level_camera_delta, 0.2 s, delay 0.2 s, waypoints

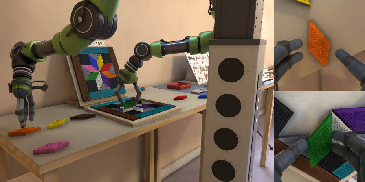R -39 257 1030, 1 100 0, 100 -1 4, 37, tips 0 -27 145, 12 27 147, -12 27 147. L -391 261 789, 0 100 0, 19 0 -98, 51, tips 0 34 145, 12 -34 147, -12 -33 146. Base. Camera 303, 0 20 98, 100 0 0

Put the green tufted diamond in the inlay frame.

R500508500500500500485t500509498i500493498m500490497 L500528500500500500501t500500500i500500500m500501500 B500500500
